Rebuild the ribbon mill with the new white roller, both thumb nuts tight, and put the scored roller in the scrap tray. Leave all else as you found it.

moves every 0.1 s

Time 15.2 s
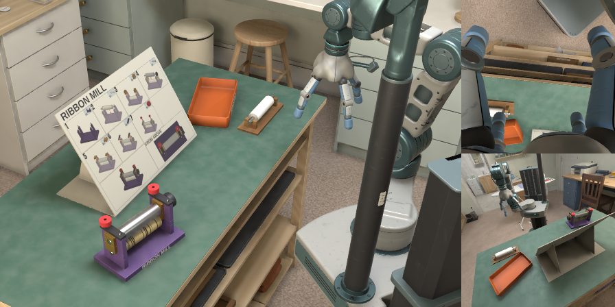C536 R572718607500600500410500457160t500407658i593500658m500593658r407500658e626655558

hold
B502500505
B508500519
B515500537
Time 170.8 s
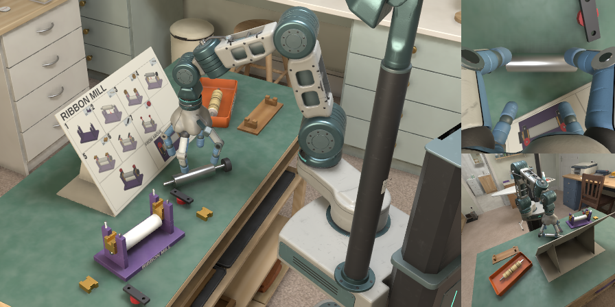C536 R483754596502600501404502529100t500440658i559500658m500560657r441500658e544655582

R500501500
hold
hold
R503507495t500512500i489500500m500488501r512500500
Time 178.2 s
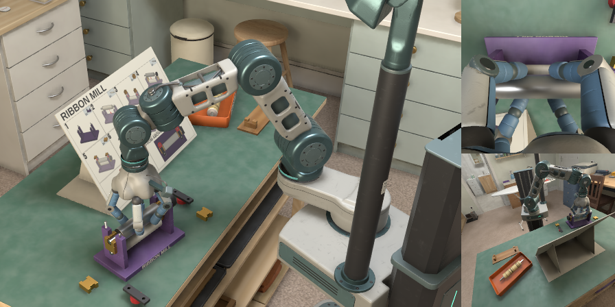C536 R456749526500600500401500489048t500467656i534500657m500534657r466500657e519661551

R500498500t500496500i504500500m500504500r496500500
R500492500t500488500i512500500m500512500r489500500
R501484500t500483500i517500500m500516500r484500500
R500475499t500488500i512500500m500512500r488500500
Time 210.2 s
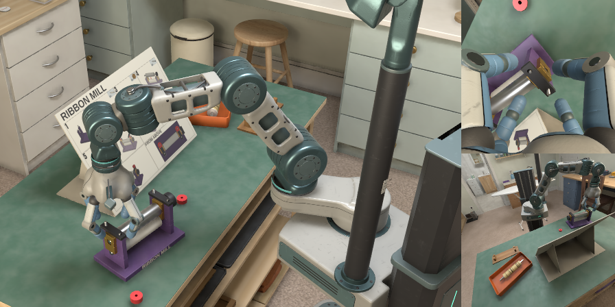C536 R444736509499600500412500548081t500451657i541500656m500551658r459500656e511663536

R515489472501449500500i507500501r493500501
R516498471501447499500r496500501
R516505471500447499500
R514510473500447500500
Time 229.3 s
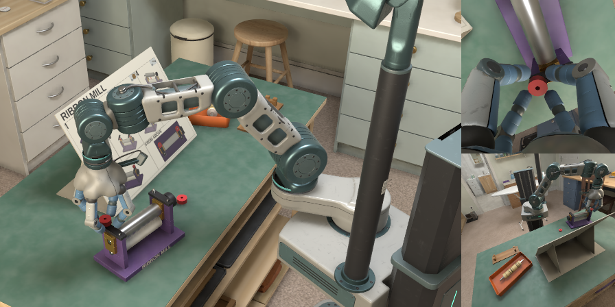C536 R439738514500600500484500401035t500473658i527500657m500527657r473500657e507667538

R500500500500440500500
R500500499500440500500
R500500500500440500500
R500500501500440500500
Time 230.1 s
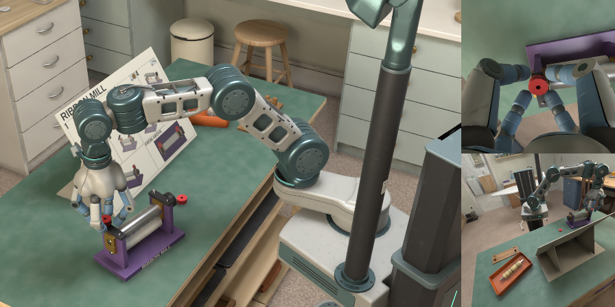C536 R438738514500600500600500502035t500473658i527500657m500527657r473500657e506670540

R500500501500487500500
R500500500
hold
Rt500505500i495500500m500495500r505500500
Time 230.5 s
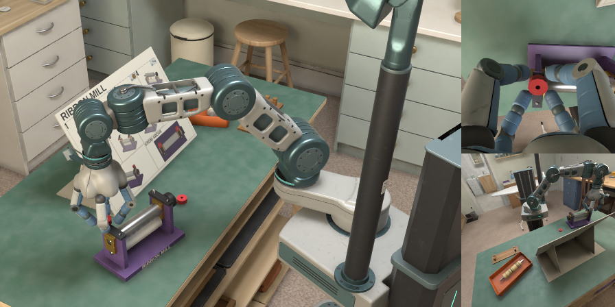C536 R439738514500600500599500514035t500473658i527500657m500527657r473500657e506670541

Ri490500500r509500500
R500500500500501500500t500505500i495500500m500495500r504500500
R500500500500502500500t500505500i495500500m500495500r504500500
R500500500500504500500t500505500i501500500m500495500r499500500
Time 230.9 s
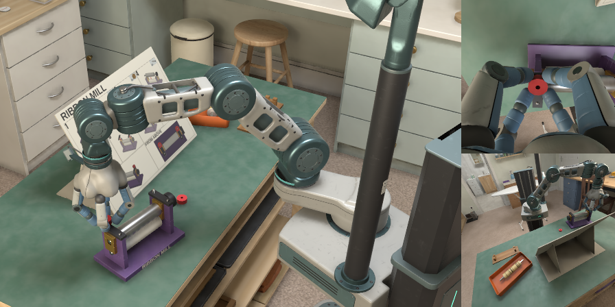C536 R439738514500600500599500513024t500478658i521500658m500522657r478500657e506670541

R500500500500514500500t500503498i495500498m500497498r505500498
R500500500500526500500t500507496i488500494m500490495r512500495
R500500500500541500500t500511494i481500491m500484491r518500491
R501500500500553500500t500511494i481500490m500483491r518500491
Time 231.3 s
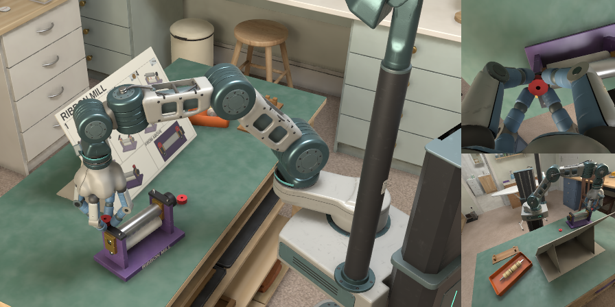C536 R438738514500600500597500476021t500480657i520500657m500520657r480500657e506670540

R501499500500559500500
R500499500500560500500i482500491
R500499500500560500500t500510495
R501499500500561500500
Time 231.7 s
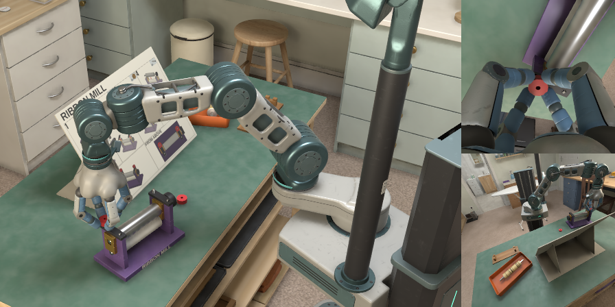C536 R438738514500600500544500410020t500480657i520500657m500520657r480500657e506668539

R500499500500561500500
R500499500500560500500
R500499500500560500500
R500499500500560500500e500499499
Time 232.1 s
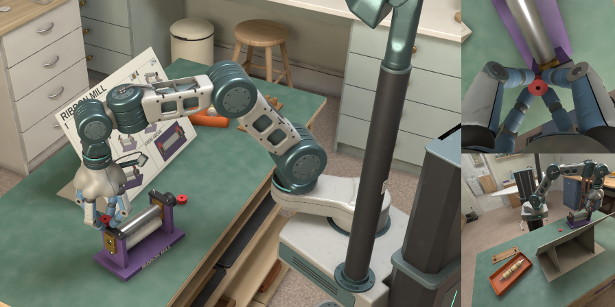C536 R438738514500600500458500409020t500480657i520500657m500520657r480500657e507667537

R500499500500560500500
R501499500500560500500
R501499500500560500500
R500499500500560500500
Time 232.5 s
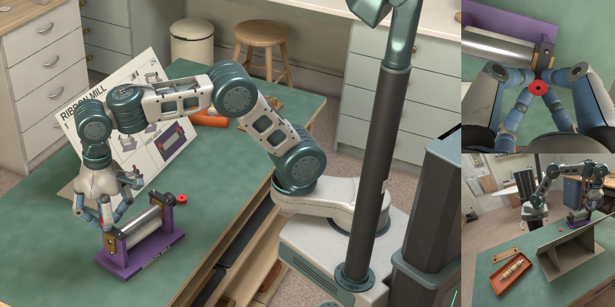C536 R438739514500600500403500476020t500480656i520500657m500520657r480500657e507666536

R500499500500560500500
R501499500500560500500
R501499500500560500500
R500499500500560500500
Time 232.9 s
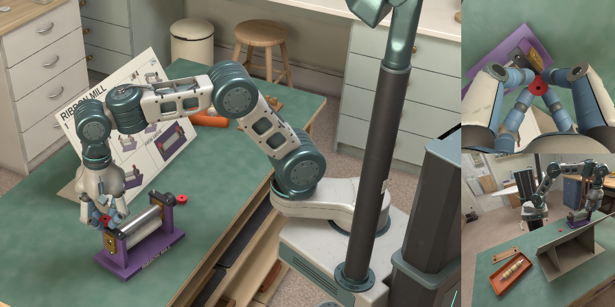C536 R438739514500600500420500560020t500480656i520500657m500520657r480500657e507665534

R501499500500560500500
R501499500500560501500
R501499500500560501500
R501499500500560500500
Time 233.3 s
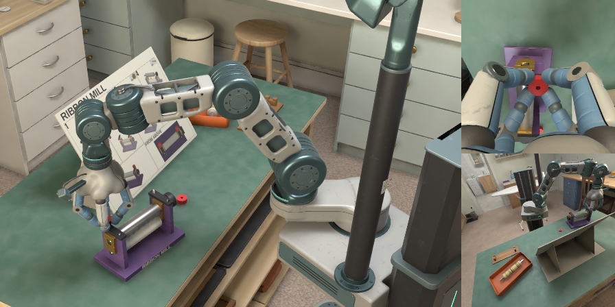C536 R438739514500600500495500600020t500480656i520500657m500520657r480500657e508664532

R500499500500560500500
R500499500500560500500
R501499500500560500500
R501499500500556500500
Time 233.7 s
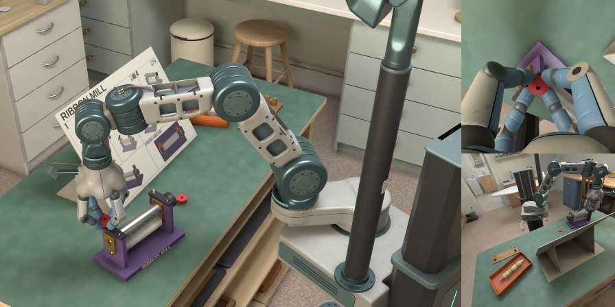C536 R438739514500600500574500567020t500480657i520500657m500520657r480500657e508664529

R501499500500536500500
R501499500500514500500
hold
hold
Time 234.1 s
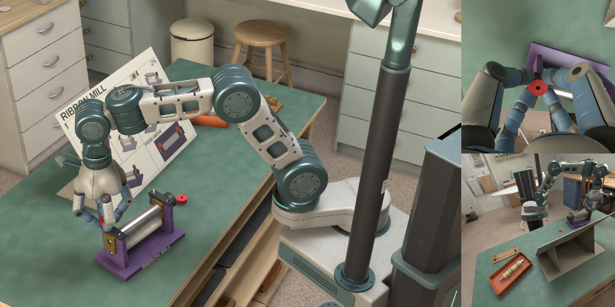C536 R438739514500600500592500539020t500480657i520500657m500520657r480500657e509663528

R500499500500499500500t500507497i486500493m500488494r513500493
R500499500500496500500t500502499i495500498m500496498r505500498
R501499500500485500500t500499500i501500500m500501500r499500500
R501499500500473500500t500497500i503500500m500503500r497500500
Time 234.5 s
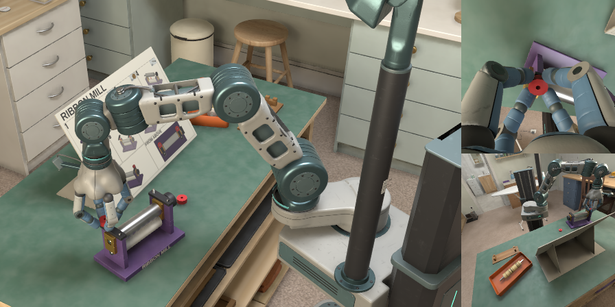C536 R439738514500600500585500553024t500478657i521500658m500521657r479500657e509664528

R500499500500458500500t500496500i504500500m500504500r496500500
R500500500500446500500
R500500500500440500500
R500500501500440500500i502500500r498500500
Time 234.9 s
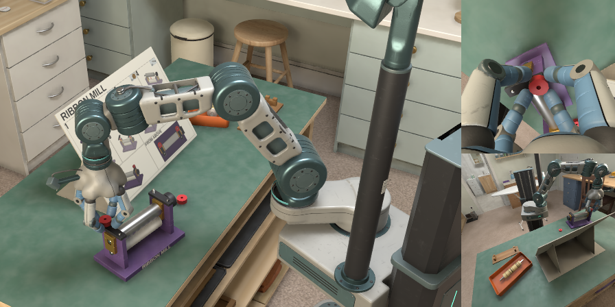C536 R439738514500600500522500597030t500475657i525500657m500525657r476500657e508664530

R500500501499440500500t500499500i502500500m500502500r498500500
R500500500499440500500
R500500500500440500500t500498500
R501500500500440500500r499500500
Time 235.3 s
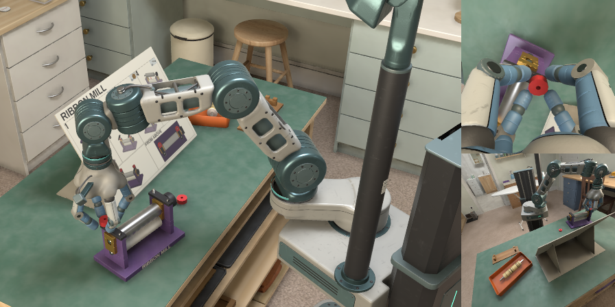C536 R439739514500600500439500579034t500474657i526500657m500526657r474500657e508664533

R500500500500440500500
R500499501500440500500
R500500500500440500500
R500500500500440500500
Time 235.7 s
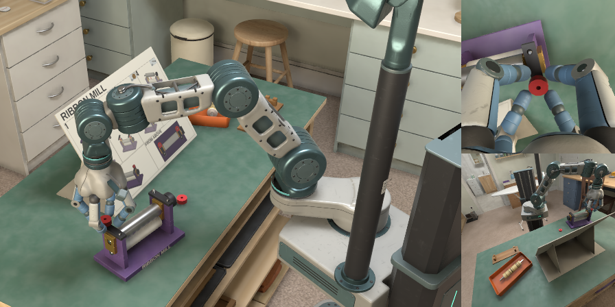C536 R439739514500600500400500502034t500473657i526500658m500526657r473500657e507665535

R500500500500439500500
R500499500500439500500
R500500500500440500500
R500500500500440500500
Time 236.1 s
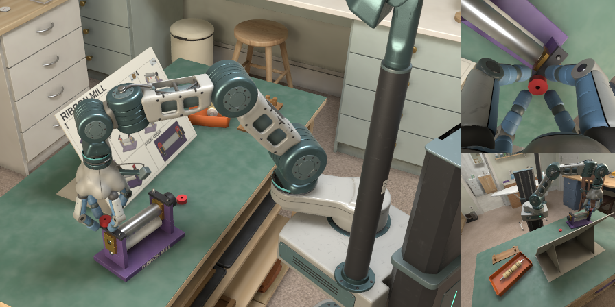C536 R438738514500600500435500424034t500473657i526500658m500526657r473500657e507666537

R501500500500440500500
R500500500500440500500
R500500500500440500500
R500500500501440500500
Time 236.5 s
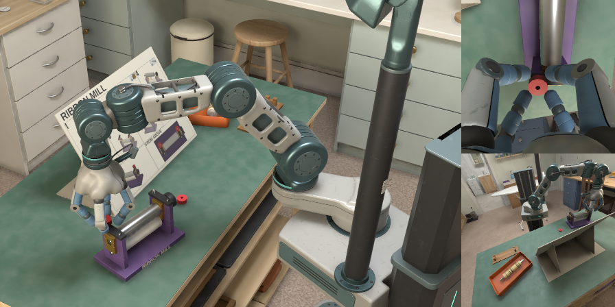C536 R438739514500600500519500402034t500473657i526500658m500526657r473500657e506668539

R500499500500440500500
R501500500500440500500
R500500501500440500500
R500500500500440501500
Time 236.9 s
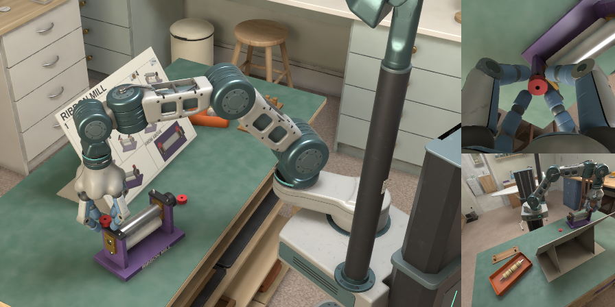C536 R439738514500600500588500453034t500473657i526500658m500526657r473500657e506669540

R500500500500440501500
R500500500500444500500
R500499500500465500500
R500500500500487500500
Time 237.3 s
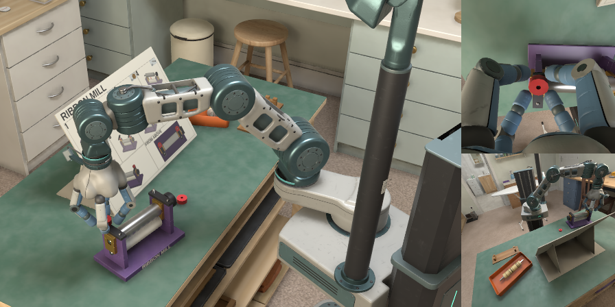C536 R438738514500600500599500515034t500473657i526500658m500526657r473500657e506671541

hold
hold
Rt500505500i495500500m500495500r504500500
R500499500500501500500t500510500m500491500
R500499500500502500500t500504500i495500500m500496500r504500500
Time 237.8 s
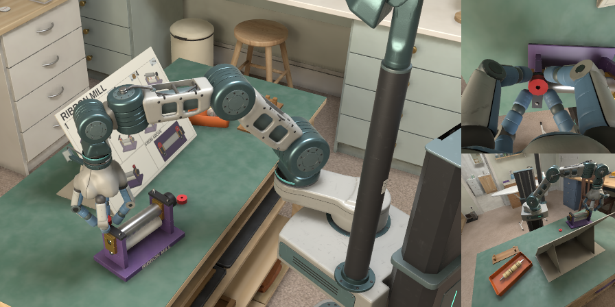C536 R438738514500600500599500515026t500477657i523500658m500523657r476500657e506671541

R500500500500504500500t500499500i495500500m500499500r504500500
R501500500500514500500i499500500m500501500r504500501
R501500500500526500500t500501500i498500499m500499500r501500500
R500500500500541500500t500506498i491500496m500492497r507500497
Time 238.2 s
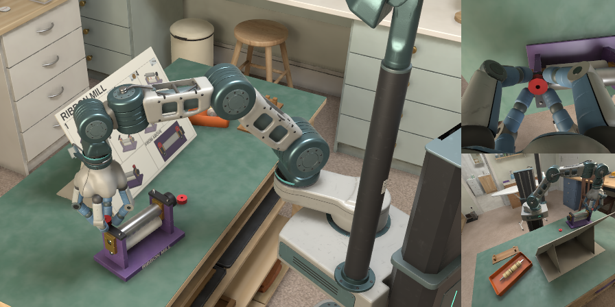C536 R439738514500600500600500494027t500477657i522500658m500523658r478500658e506670541

R500500500500554500500t500510496i484500492m500485493r513500493
R500500500500559500500t500512495i481500491m500482491r517500491
R500500500500560500500
R500499500500560500500t500510495i483500491m500484492
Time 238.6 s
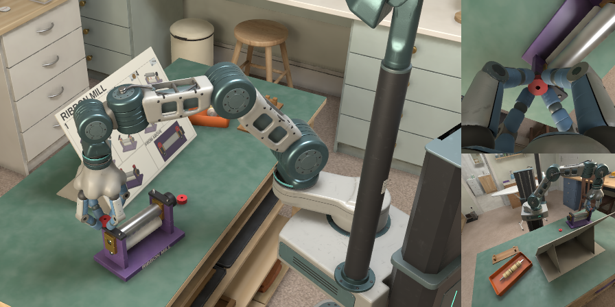C536 R439739514500600500563500423020t500480657i520500657m500519657r480500657e506669540

R500499500500560500500
R500499500500561500500
R500499500500561500500
R500499500500560500500
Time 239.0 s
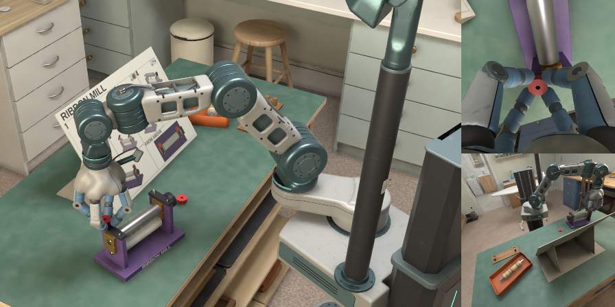C536 R438739514500600500479500402020t500480656i520500657m500519657r480500657e506667538

R500499500500560500500
R501499500500560500500
R501499500500560500500
R501499500500560500500
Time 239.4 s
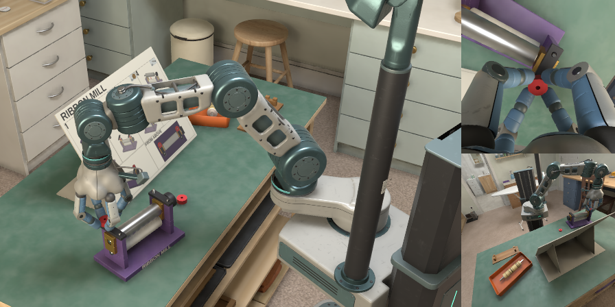C536 R438739514500600500411500454020t500480656i519500657m500520657r480500657e507666536

R501499500500560500500
R501499500500560500500e500499499
R501499500500560500500
R501499500500560500500
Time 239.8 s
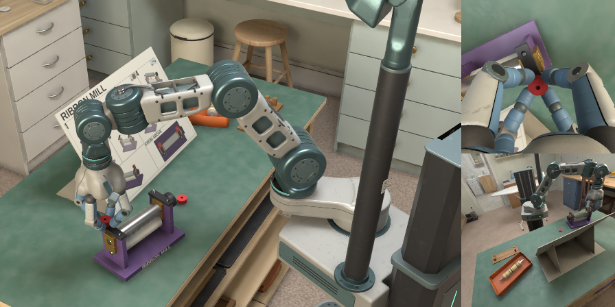C536 R438739514500600500408500540020t500480656i520500657m500520657r480500657e507665535

R501499500500561500500
R501499500500560500500
R501499500500560500500
R501499500500560500500
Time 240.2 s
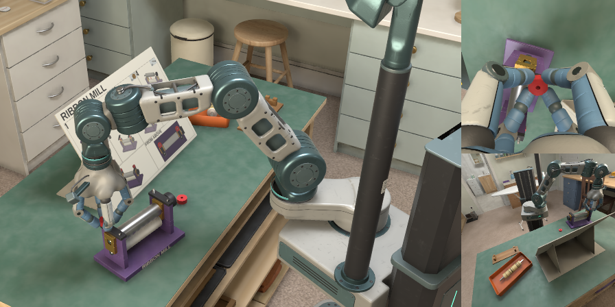C536 R438739514500600500473500596020t500480656i520500657m500520657r480500657e507664533

R501499500500560501500
R501499500500560501500
R501499500500560500500
R500499500500560500500
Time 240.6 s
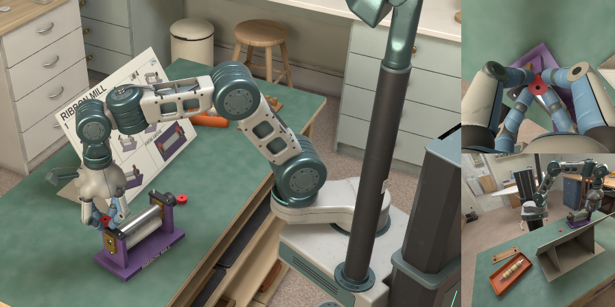C536 R438739514500600500557500582020t500480656i520500657m500519657r480500657e508663530

R500499500500556500500
R500499500500536500500
R500499500500514500500
hold
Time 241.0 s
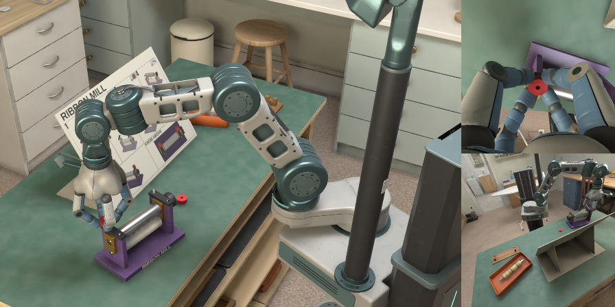C536 R438739514500600500592500540020t500480656i520500657m500520657r480500657e509663528

Rt500506497i488500494m499489494r510500495
Rt500504498i491500496m499492496r507500496
R500499500500499500500t500502500i497500499m500497499r503500499
R500499500500496500500t500499500i501500500m500501500r499500500
R500500500500486500500t500497500i503500500m500503500r497500500
